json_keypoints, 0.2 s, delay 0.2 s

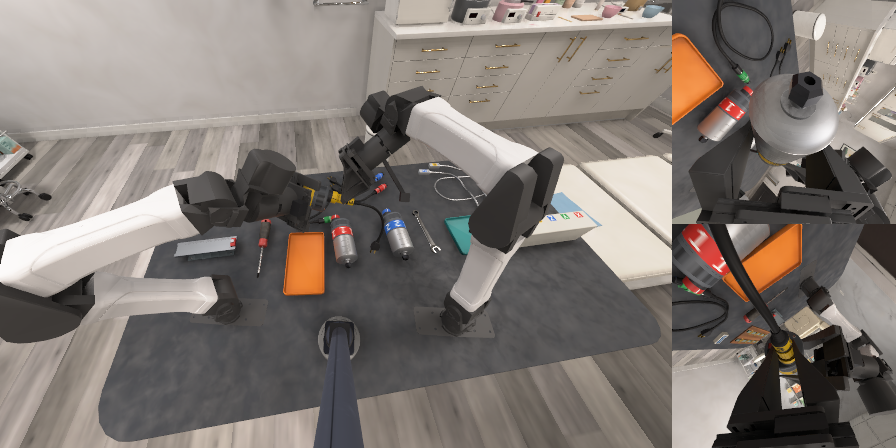R 288 -2 220, -31 75 -58, -91 -6 41, 21. L 299 120 228, 67 -42 -61, 55 -26 79, 65. Camera -87 3 635, 58 3 -81, 5 -100 0
{"right": {"points": [325.0, -92.0, 289.8, 306.3, -0.6, 211.7, 269.4, -3.0, 228.2]}, "left": {"points": [217.8, 170.5, 300.9, 321.9, 108.7, 261.7, 275.3, 131.0, 194.4]}}

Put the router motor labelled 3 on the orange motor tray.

{"right": {"points": [326.8, -92.2, 291.3, 303.8, 0.5, 217.0, 275.9, -1.6, 229.4]}, "left": {"points": [217.5, 170.6, 304.8, 320.1, 110.4, 264.3, 281.6, 131.3, 204.1]}}
